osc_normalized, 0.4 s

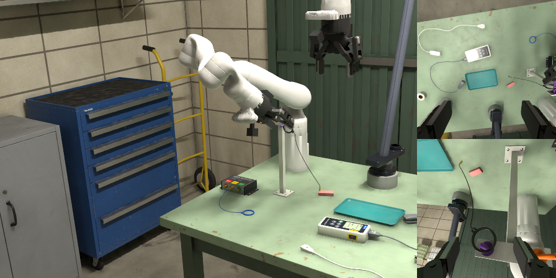R 334 -169 267, -75 8 -66, 2 -99 -15, 69. L 371 60 460, 0 0 -100, 0 -100 0, 85. Camera 1522 848 714, -63 -72 -30, -74 67 -6

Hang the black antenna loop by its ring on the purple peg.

[0.204, -0.002, 0.218, -0.039, -0.291, -0.003, -0.99, 0.000, 0.000, 0.000, 0.000, 0.000, 0.000, -1.00]
